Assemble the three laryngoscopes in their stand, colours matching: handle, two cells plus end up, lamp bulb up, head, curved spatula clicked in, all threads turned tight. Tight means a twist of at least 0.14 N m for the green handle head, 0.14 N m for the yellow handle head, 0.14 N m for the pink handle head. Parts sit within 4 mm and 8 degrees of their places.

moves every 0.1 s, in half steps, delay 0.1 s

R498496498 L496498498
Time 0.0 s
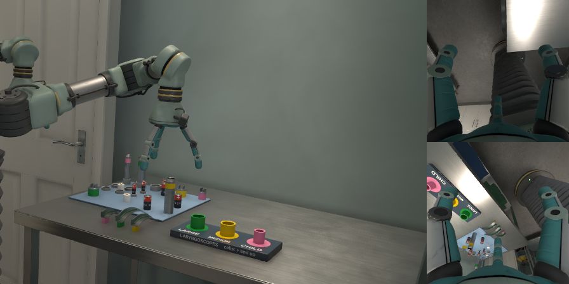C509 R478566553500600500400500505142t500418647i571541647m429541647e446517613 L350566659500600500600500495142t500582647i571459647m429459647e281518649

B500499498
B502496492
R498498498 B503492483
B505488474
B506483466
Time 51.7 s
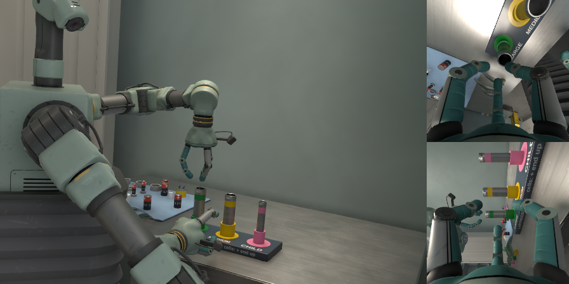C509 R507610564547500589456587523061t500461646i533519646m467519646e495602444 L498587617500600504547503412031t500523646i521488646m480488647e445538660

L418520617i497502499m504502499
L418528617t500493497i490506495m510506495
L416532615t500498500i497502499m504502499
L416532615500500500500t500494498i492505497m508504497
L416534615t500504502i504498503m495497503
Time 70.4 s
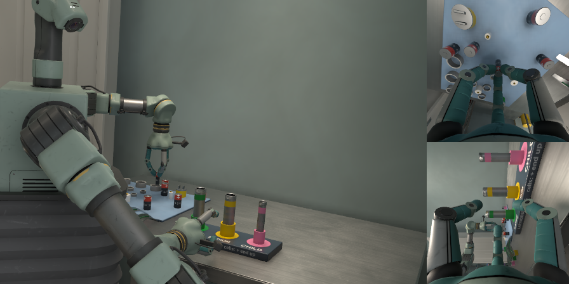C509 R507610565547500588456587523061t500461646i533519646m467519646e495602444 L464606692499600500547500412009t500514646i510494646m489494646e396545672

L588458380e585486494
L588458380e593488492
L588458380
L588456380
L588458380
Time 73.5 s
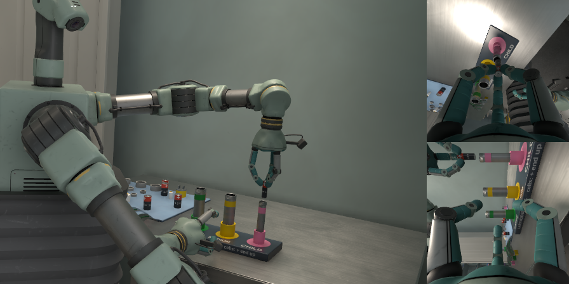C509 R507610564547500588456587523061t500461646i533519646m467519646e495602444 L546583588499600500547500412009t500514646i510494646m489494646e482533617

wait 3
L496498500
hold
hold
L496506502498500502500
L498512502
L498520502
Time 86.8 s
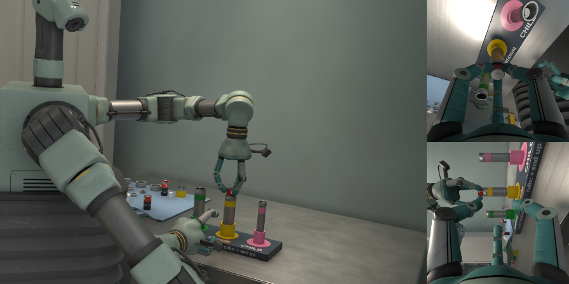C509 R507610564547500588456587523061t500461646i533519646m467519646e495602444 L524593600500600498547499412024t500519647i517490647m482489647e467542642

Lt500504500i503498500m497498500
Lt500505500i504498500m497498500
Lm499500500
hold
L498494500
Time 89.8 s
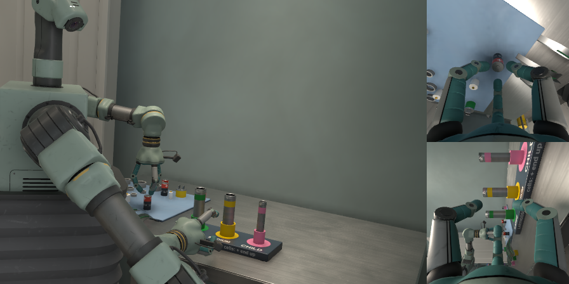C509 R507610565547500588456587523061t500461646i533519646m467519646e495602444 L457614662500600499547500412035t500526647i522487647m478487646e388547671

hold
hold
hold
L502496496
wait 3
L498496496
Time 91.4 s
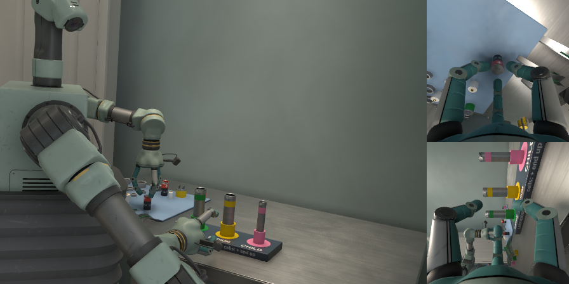C509 R507610565547500588456587523061t500461646i533519646m467519646e495602444 L457617662500600500547500412035t500526647i522487647m478487646e388548671

L498512498t500494500i495503500m504502500
Lt500494500i495503500m504502500
Lt500494500i495503500m504502500
L498500498t500494500i495503500m504503500
Lt500499499i499501499m502501500
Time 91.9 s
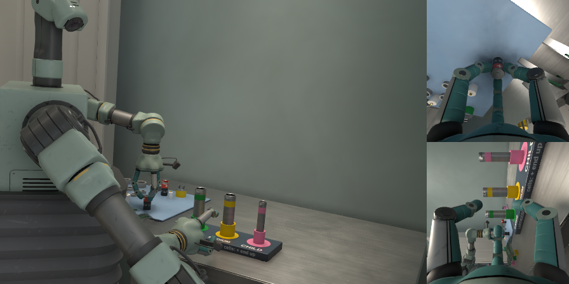C509 R507610565547500589456587523061t500461646i533519646m467519646e495602444 L457620662500600500547500412024t500519647i517490647m482489647e389548671

Lt500496498i494504497m505503498
Lt500492496i490506494m509506495
Lt500489495i486508492m513507493
L498494496i487508493m512507494
L500474496
L505452490t500494497i491505496m508505496
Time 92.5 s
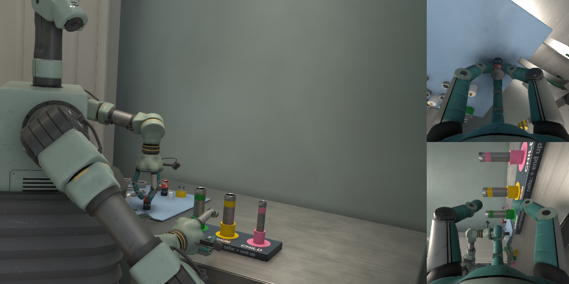C509 R507610565547500588456587523061t500461646i533519646m467519646e495602444 L457620662500600500547500412020t500517646i515491646m483490646e389548671

L526428472
L550416449
L575412427t500492497i490506495m509505496
L588414414t500491496i489507494m511506494
L595418406t500490496i487507494m512506494
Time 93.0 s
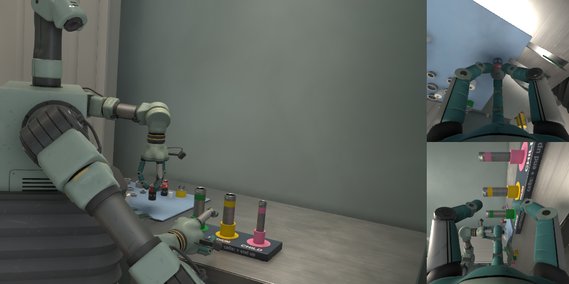C509 R507610565547500588456587523061t500461646i533519646m467519646e495602444 L463609656500600500547500412021t500518646i515491647m483490646e395547672

L597420404
L597420404
L597420404
L597420402
L597420402
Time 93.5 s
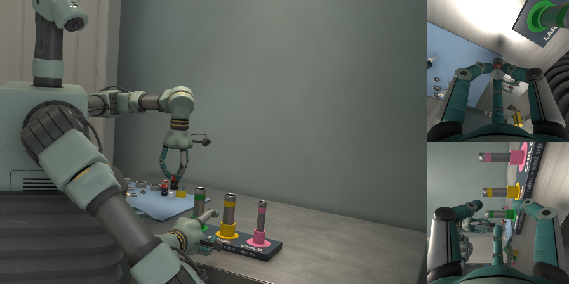C509 R507610565547500588456587523061t500461646i533519646m467519646e495602444 L483593638500600500547500412020t500517646i515491647m483490646e420544669

L597420402
L597420402
L597420402
L597424402
L599436400
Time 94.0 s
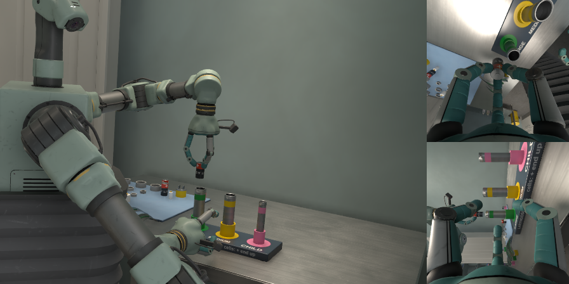C509 R507610565547500588456587523061t500461646i533519646m467519646e495602444 L502578620500600500547500412020t500517646i515491647m483490646e446535659

L599456400
L586500412
L569542430
L541568457
L520568477
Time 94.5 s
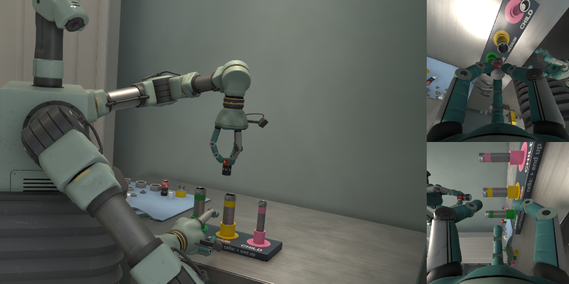C509 R507610564547500588456587523061t500461646i533519646m467519646e495602444 L521573602499600501547501412020t500517646i515491647m483490646e465529642

L505546492
L498524498
hold
hold
hold
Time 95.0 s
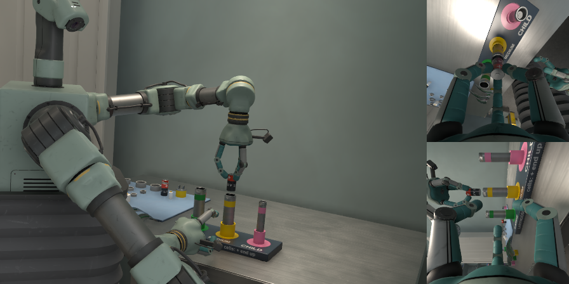C509 R507610564547500589456587523061t500461646i533519646m467519646e495602444 L524582600500600500547500412020t500517646i515491647m483490646e468535640

hold
hold
hold
L496498502
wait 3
L496504500502500498500
L496512498502500496500
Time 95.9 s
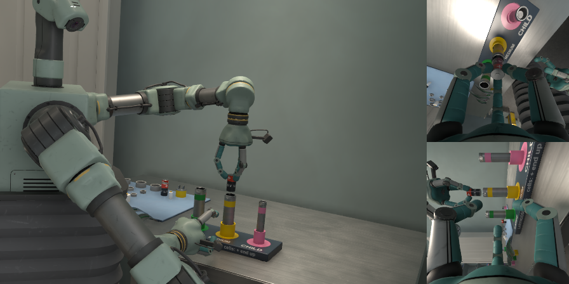C509 R507610564547500588456587523061t500461646i533519646m467519646e495602444 L524583600500600500547500412020t500517646i515491647m483490646e468536641

L494518498
L496522500
L496526500
L498532500
L498536500
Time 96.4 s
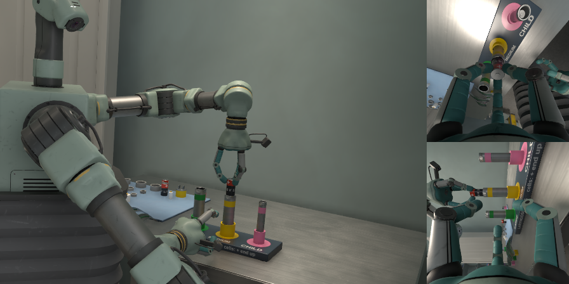C509 R507610564547500589456587523061t500461646i533519646m467519646e495602444 L523586600502600501547500412020t500517646i515491647m483490646e467538641

L498536500
L496526500
L496514500
hold
hold
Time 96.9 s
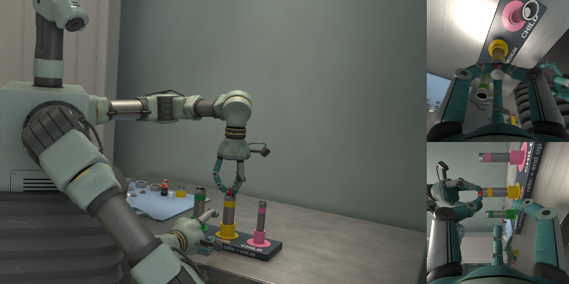C509 R507610564547500588456587523061t500461646i533519646m467519646e495602444 L523593600502600501547500412020t500517646i515491647m483490646e467542642

hold
Lt500493497i490505495m509506496
L498494500t500498499i496502499m503502499
Lt500501500i501500500m499500500
Lt500502500i502499500m498499500
Lt500503500i503498500m498498500
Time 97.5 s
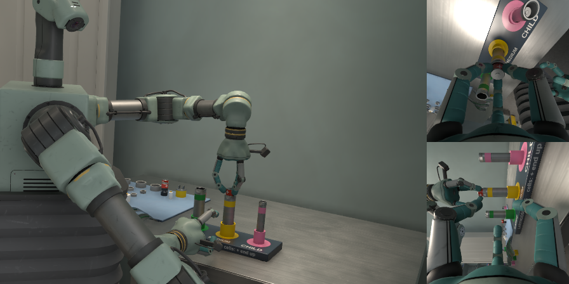C509 R507610564547500588456587523061t500461646i533519646m467519646e495602444 L523593600502600501547500412022t500518647i516490647m482490647e467542642

Lt500504500i503498500m497498500
Lt500505500i504497500m497498500
Lm499499500
Lm499500500
Li501500500
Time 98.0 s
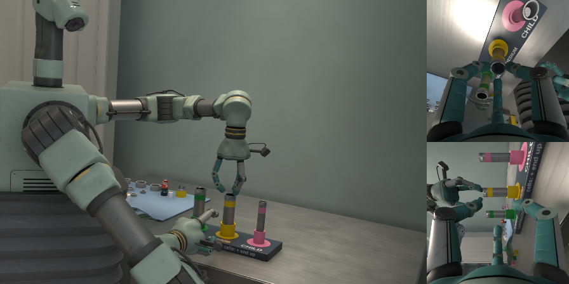C509 R507610564547500588456587523061t500461646i533519646m467519646e495602444 L523593600502600501547500412033t500524647i521488647m479487647e467542642

hold
L496494500
L494470506
L489448515t500501500
L475440548
L456454581e444478552
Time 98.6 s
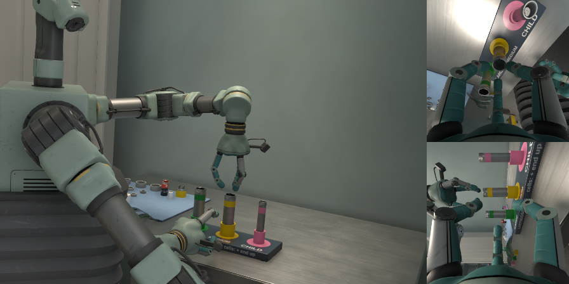C509 R507610564547500588456587523061t500461646i533519646m467519646e495602444 L523588601502600501547500412034t500525647i522487647m478488647e467540642

L443478608
L436502622
L433518628
L433526628
L433528626500500502500
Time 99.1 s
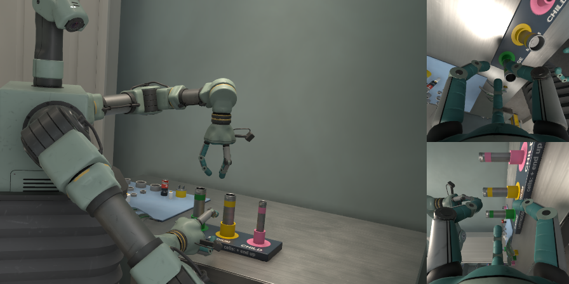C509 R507610565547500589456587523061t500461646i533519646m467519646e495602444 L512586622502600501547500412034t500526647i522487647m478488647e452538655

L435528626
L435528626
L433530626
L433530626
L433530626
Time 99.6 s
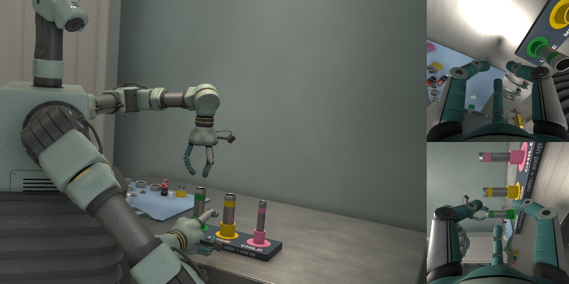C509 R507610565547500589456587523061t500461646i533519646m467519646e495602444 L499592647501600501547500412034t500526647i522487647m478488647e433540665

L433528626
L433528626
L433528626500498502500
L435528626
L435528624
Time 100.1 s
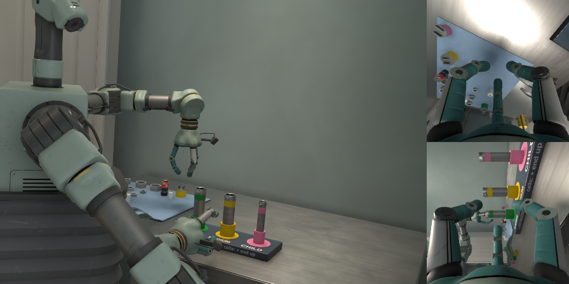C509 R507610565547500589456587523061t500461646i533519646m467519646e495602444 L487599672501600500547500412034t500526647i522487647m478488647e417543670

L435528624
L433528624
L433528624
L436532620
L442538610
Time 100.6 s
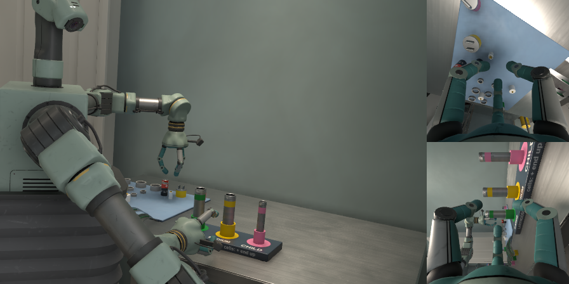C509 R507610565547500588456587523061t500461646i533519646m467519646e495602444 L474605697500600500548500412034t500526647i522487647m478488647e408544671

L456544581
L473548550
L487536521
hold
hold
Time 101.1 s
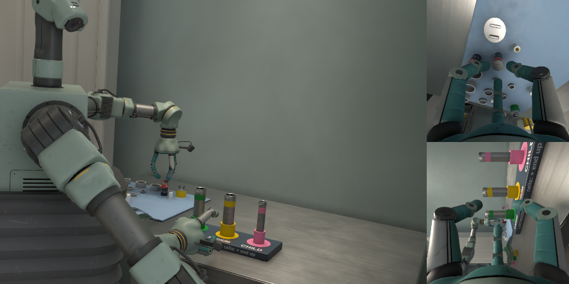C509 R507610565547500588456587523061t500461646i533519646m467519646e495602444 L467614711500600500548500412034t500526647i522487647m478488647e409547671

hold
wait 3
L500496494
hold
hold
hold
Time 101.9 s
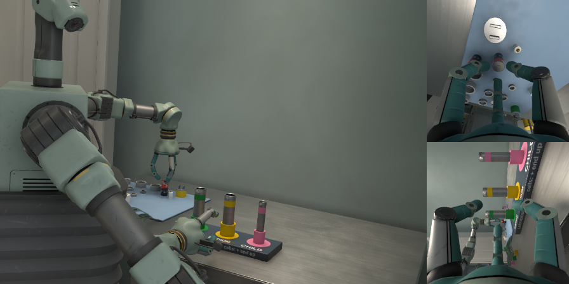C509 R507610565547500588456587523061t500461646i533519646m467519646e495602444 L467614710500600500548500412034t500526647i522487647m478488647e408548671

L498496496
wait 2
L498506498500502500500
L498516498
L498522498
L498522496
L498518496
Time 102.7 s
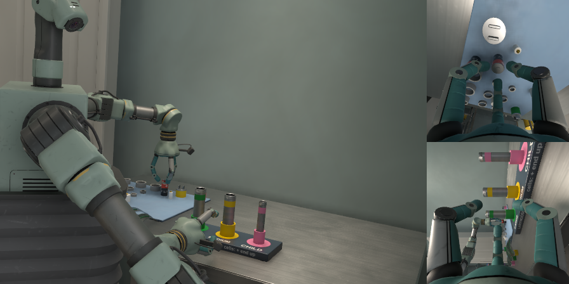C509 R507610565547500588456587523061t500461646i533519646m467519646e495602444 L467617710500600500547500412034t500526647i522487647m478488647e409549671

L498516496t500496500i495503500m504502500
L498512496t500495500
Lt500495500i495503499m504502500
L498502498t500495500i494503499m504503500
Lt500495500i495503500m504503500
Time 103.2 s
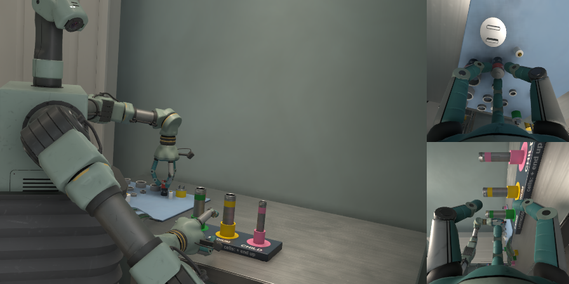C509 R507610565547500589456587523061t500461646i533519646m467519646e495602444 L467620710500600500547500412026t500521647i517490647m482489647e409550671

Lt500499500i499501500m501501500
Lt500496498i495503497m506503497
Lt500492496i490506494m511506494
Lt500490495i487507493m513507493
L498494498
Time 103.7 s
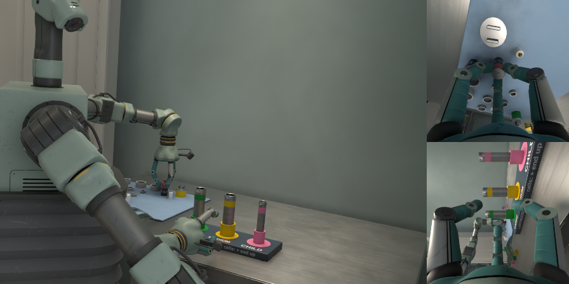C509 R507610565547500588456587523061t500461646i533519646m467519646e495602444 L467620710500600500547500412021t500519646i515491646m484491646e409550671

L498476496
L501456490
L511436463
L521424431
L531426400
L536430380
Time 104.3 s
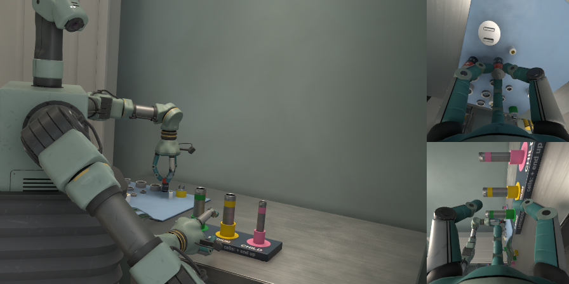C509 R507610565547500589456587523061t500461646i533519646m467519646e495602444 L469613706500600500547500412020t500518646i515491646m484490646e407547671

L539436370
L541438366
L541440364
L541440364
L541440366
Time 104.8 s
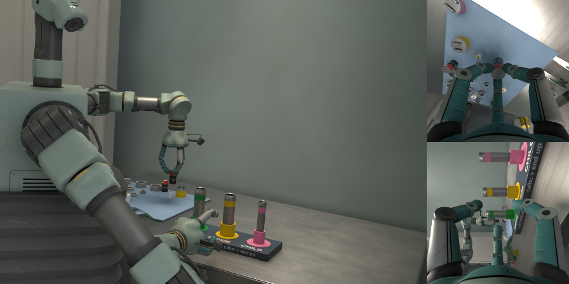C509 R507610565547500588456587523061t500461646i533519646m467519646e495602444 L477601683500600501547501412020t500518646i515491646m484490646e407544671

L541440364
L541440366
L543440365
L543440367
L541442364
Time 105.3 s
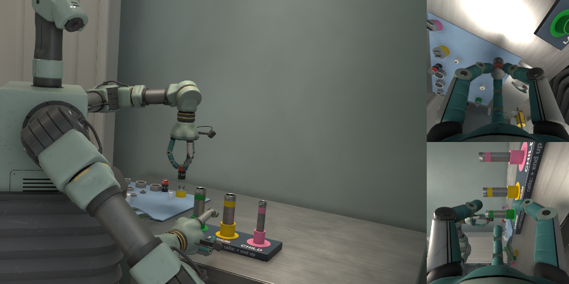C509 R507610565547500588456587523061t500461646i533519646m467519646e495602444 L486590657500600501547501412020t500518646i515491646m484490646e417540670

L541442364
L541440364
L541442364
L541448366
L539474374
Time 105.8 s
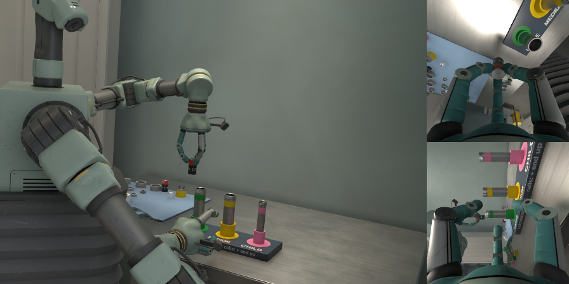C509 R507610565547500588456587523061t500461646i533519646m467519646e495602444 L495579631500600501547501412020t500518646i515491646m484490646e435534664

L534504390e587512452
L521530421e562532466
L511542457
L501534482
hold
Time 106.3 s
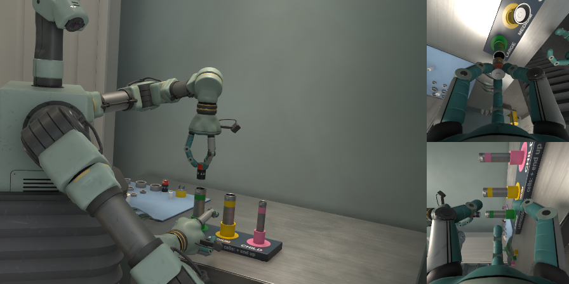C509 R507610564547500588456587523061t500461646i533519646m467519646e495602444 L501579612500600501547501412020t500518646i515491646m484490646e449536656

hold
L498500500
hold
hold
hold
hold
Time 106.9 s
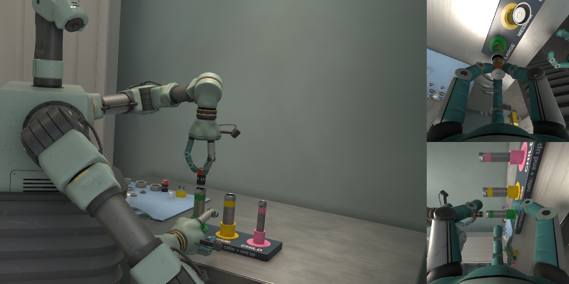C509 R507610564547500588456587523061t500461646i533519646m467519646e495602444 L501582611500600500547500412020t500518646i515491646m484490646e450538656

L496498500
hold
hold
L498498500
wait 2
L498506500
L498514500
L498522500
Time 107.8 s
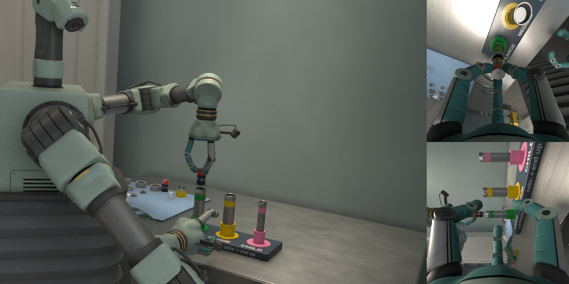C509 R507610564547500588456587523061t500461646i533519646m467519646e495602444 L501583612500600500547500412020t500518646i515491646m484490646e449538657

L498524500
L500528498
L498532498
L498536498
L498536498
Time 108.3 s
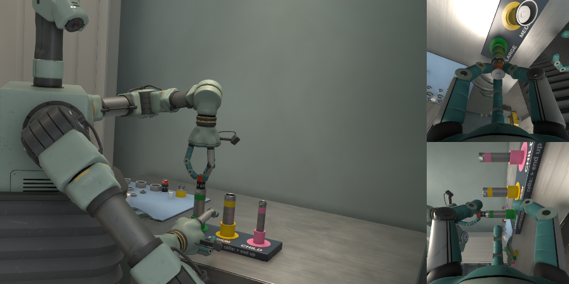C509 R507610564547500588456587523061t500461646i533519646m467519646e495602444 L501588612500600500547500412020t500518646i515491646m484490646e449541657

L498526498
hold
hold
hold
hold
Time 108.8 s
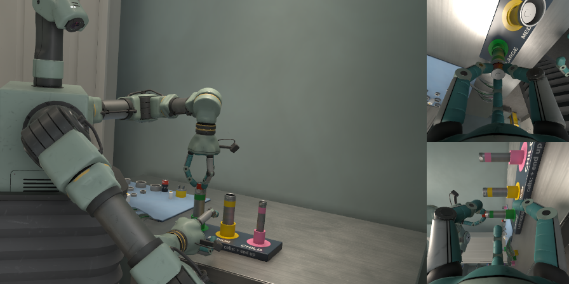C509 R507610564547500589456587523061t500461646i533519646m467519646e495602444 L501593612500600500547500412020t500518646i515491646m484490646e449545657

Lt500494497i491505495m509506495
L498496500t500498499i497502498m503502498
Lt500501500i501500500m499500500
Lt500502500i502499500m498499500
Lt500503500i503498500m498498500
Lt500504500i503498500m497498500
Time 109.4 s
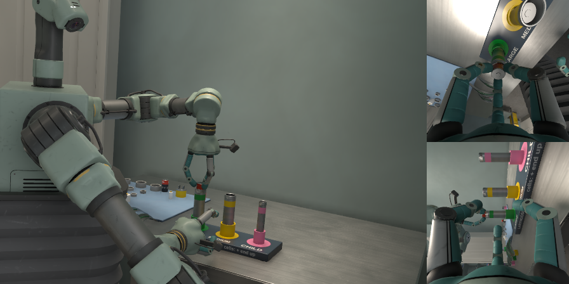C509 R507610564547500588456587523061t500461646i533519646m467519646e495602444 L501593612500600500547500412024t500521646i517491647m482490646e449545657

L498496498t500504500i505497500m497498500
Lm497498500
Lm498499500
hold
L495488508
